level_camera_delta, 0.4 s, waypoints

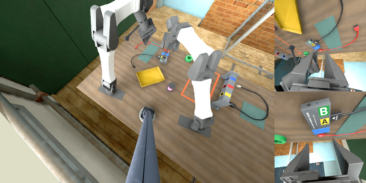R 245 548 590, 19 81 56, -95 1 31, 75. L 52 464 572, 44 90 4, -27 10 96, 36. Camera 621, 0 92 39, 100 0 0

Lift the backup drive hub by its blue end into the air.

R495554525502502500500 L500500500500500500500
